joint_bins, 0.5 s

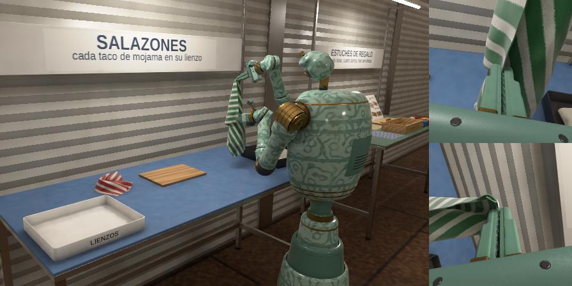R joints 82 -5 -30 97 145 133 76, 572 -14 523, 88 21 -43, 44 0 90, 2. L joints 31 -8 -36 117 1 -91 51, 543 14 299, 96 -12 -25, -13 -99 -2, 2. Torso joints 403. Base. Camera -795 1474 643, 70 -67 -24, -69 -73 2

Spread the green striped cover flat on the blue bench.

114 122 158 127 140 127 108 1 155 132 150 133 189 80 74 0 128 128 128 128
